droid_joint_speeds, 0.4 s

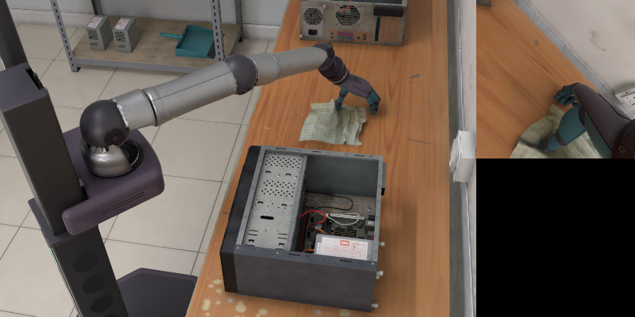R joints 1 91 35 23 105 -47 -115, 840 12 13, 2 -1 -100, 84 -54 2, 84, tips 16 -9 122, 21 91 125, 4 89 125, -13 92 122, -28 92 108. Torso joints 692. Camera -205 -1105 1252, 35 63 -69, 84 -53 -7

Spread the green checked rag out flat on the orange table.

[-0.04, 0.08, 0.06, -0.20, 0.05, -0.04, -0.15, 0.10, -0.001, -0.005, 0.001, 0.000, 0.005, -0.002, 0.000, 0.013, -0.003, 0.002, 0.002, 0.000, 0.000, -0.005, 0.000, 0.000]
